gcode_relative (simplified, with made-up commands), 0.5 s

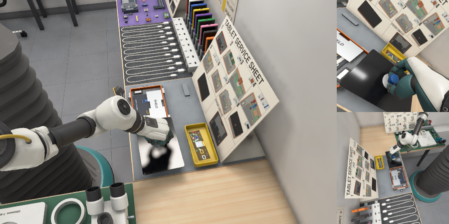R 267 -505 830, 0 0 -100, 81 -58 0, 16, tips 15 34 123, 24 66 125, 5 63 125, -10 43 56, -22 42 51. Base. Camera -60 -851 1541, 48 43 -77, 65 -76 -2

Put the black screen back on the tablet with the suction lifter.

G91 G1 X62.1 Y89.0 Z0.3 A0.2 B0.0 C-1.2 S0.6
M100 (index) -0.1 0.9 0.4
